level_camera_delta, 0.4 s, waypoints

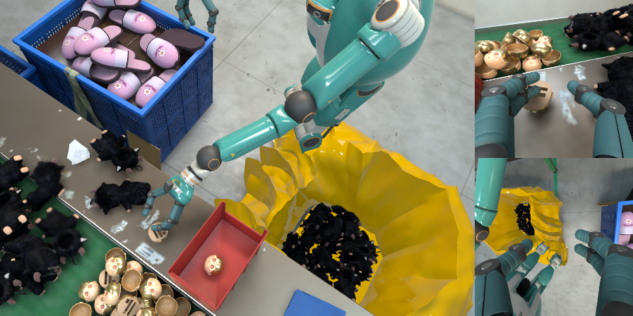R -62 745 838, 14 95 -28, -79 28 54, 60, tips 0 -39 145, 12 38 147, -12 38 146. L -179 1017 362, -66 44 -60, -64 8 76, 39, tips 0 28 146, 12 -28 147, -12 -28 148. Camera 1824, 5 87 48, 100 -6 0

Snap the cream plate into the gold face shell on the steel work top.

R498502503500500500501t500500500i500500500m500500500 L505497494496500498510t500505500i500496500m500496499
